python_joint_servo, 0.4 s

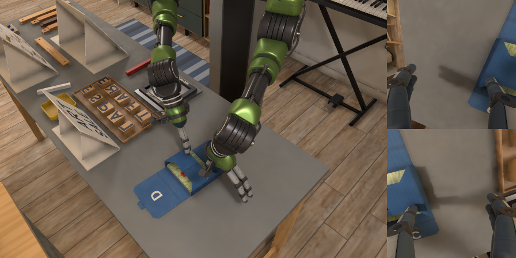R joints -32 0 82 19 -54 144, 419 18 53, -6 -10 -99, -49 -87 12, 126, tips 0 -75 145, 12 74 147, -12 73 147. L joints 6 10 72 25 -91 69, 513 253 60, 5 23 -97, -22 -95 -24, 126, tips 0 75 146, 12 -74 147, -12 -74 147. Torso joints 819. Base. Camera 970 445 845, -56 -37 -74, -51 86 -3
right.servo_j([-0.562, 0.005, 1.433, 0.330, -0.941, 2.518])
right.gripper.move(0.126)
right.move_thumb(0.000, -0.075, 0.145)
right.move_index(0.012, 0.074, 0.147)
right.move_middle(-0.012, 0.073, 0.147)
left.servo_j([0.107, 0.176, 1.258, 0.429, -1.591, 1.208])
left.gripper.move(0.126)
left.move_thumb(0.000, 0.075, 0.146)
left.move_index(0.012, -0.074, 0.147)
left.move_middle(-0.012, -0.074, 0.147)
torso.move(0.819)
base.move(0.000, 0.000, 0.000)

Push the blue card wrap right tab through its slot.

right.servo_j([-0.565, 0.011, 1.425, 0.328, -0.941, 2.521])
right.move_index(0.012, 0.074, 0.146)
right.move_middle(-0.012, 0.074, 0.147)
left.servo_j([0.104, 0.173, 1.260, 0.427, -1.589, 1.210])
